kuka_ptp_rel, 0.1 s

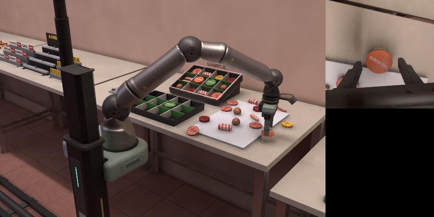R joints 50 46 9 73 -7 62 31, 491 -444 57, 0 0 -100, -95 -32 0, 70. Torso joints 487. Base. Camera -831 -1109 762, 66 64 -39, 69 -72 -3

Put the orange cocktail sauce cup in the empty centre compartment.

PTP_REL {A1 0.09, A2 0.09, A3 0.26, A4 0.29, A5 -0.24, A6 -0.35, A7 -1.09}
